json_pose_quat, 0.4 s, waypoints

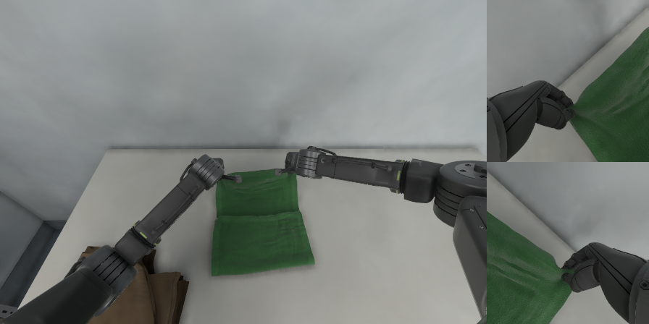R 607 -159 883, 7 0 -100, 100 1 7, 0, tips 13 39 101, 18 50 106, 4 49 106, -11 45 104, -23 43 91. L 580 80 883, 7 0 -100, -100 -3 -7, 0, tips 15 -41 101, 20 -50 106, 6 -47 105, -11 -41 102, -23 -43 92. Base. Head 0 49. Camera 133 0 1479, 66 0 -75, 0 -100 0
{"right": {"position": [0.607, -0.159, 0.883], "rotation": [0.024, 0.705, 0.708, 0.024], "gripper": 0.000, "thumb": [0.013, 0.039, 0.101], "index": [0.018, 0.050, 0.106], "middle": [0.004, 0.049, 0.106], "ring": [-0.011, 0.045, 0.104], "little": [-0.023, 0.043, 0.091]}, "left": {"position": [0.580, 0.080, 0.883], "rotation": [0.021, -0.716, 0.697, -0.025], "gripper": 0.000, "thumb": [0.015, -0.041, 0.101], "index": [0.020, -0.050, 0.106], "middle": [0.006, -0.047, 0.105], "ring": [-0.011, -0.041, 0.102], "little": [-0.023, -0.043, 0.092]}, "base": [0.000, 0.000, 0.000], "head": [0.000, 0.850]}

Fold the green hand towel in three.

{"right": {"position": [0.585, -0.160, 0.903], "rotation": [0.023, 0.706, 0.708, 0.024], "thumb": [0.018, 0.069, 0.081], "index": [0.016, 0.026, 0.093], "middle": [0.004, 0.036, 0.099], "ring": [-0.010, 0.042, 0.103], "little": [-0.023, 0.044, 0.091]}, "left": {"position": [0.558, 0.080, 0.901], "rotation": [0.021, -0.716, 0.697, -0.023], "thumb": [0.019, -0.069, 0.080], "index": [0.016, -0.024, 0.093], "middle": [0.005, -0.034, 0.099], "ring": [-0.011, -0.042, 0.102]}}
